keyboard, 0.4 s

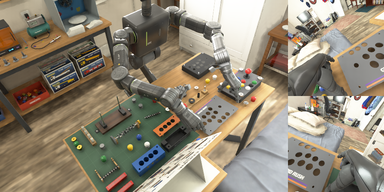R 175 872 648, 26 94 22, 64 0 -77, 71, tips 15 -12 123, 15 105 124, 6 44 74, -10 40 66, -21 39 59. L 386 870 833, -8 99 -7, -64 0 77, 72, tips 15 12 123, 15 -105 124, 6 -44 74, -10 -40 67, -22 -39 59. Base. Camera 1735, -7 70 71, 99 10 0

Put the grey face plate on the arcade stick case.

R> f27 w1 q1 L> f28 s1 x1
